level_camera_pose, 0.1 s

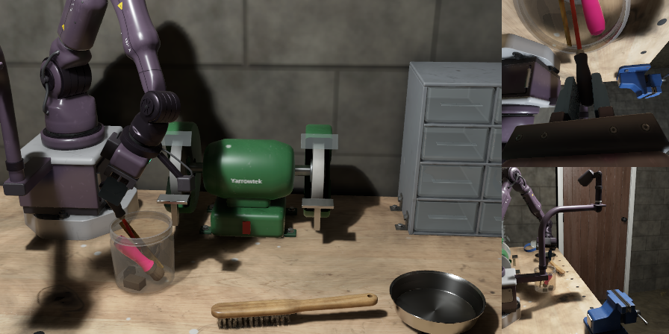R -237 438 976, -51 85 14, -12 9 -99, 20. Camera 617, 0 38 93, 100 1 0
R441610494449585514488509401020

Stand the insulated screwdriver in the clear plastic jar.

R443614494450585514488509401000
